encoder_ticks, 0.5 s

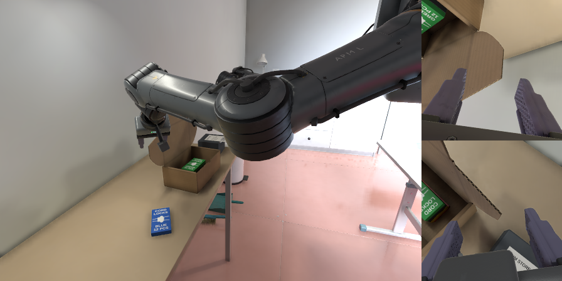R joints 49 11 -5 56 -70 -49 16, 717 -160 202, 44 44 -78, 81 -57 14, 77. L joints 58 38 -52 73 -57 -12 59, 696 203 214, 50 -45 -74, 69 73 2, 59. Torso joints 464. Base. Camera 203 738 478, 43 -83 -35, -89 -45 -2
2603,2170,1990,2687,1247,1486,2232,77,2710,2486,1458,2878,1404,1912,2723,59,464,0,0,2048

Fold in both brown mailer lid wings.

2623,2155,2059,2617,1273,1587,2224,60,2713,2455,1474,2803,1459,1991,2655,60,464,0,0,2048
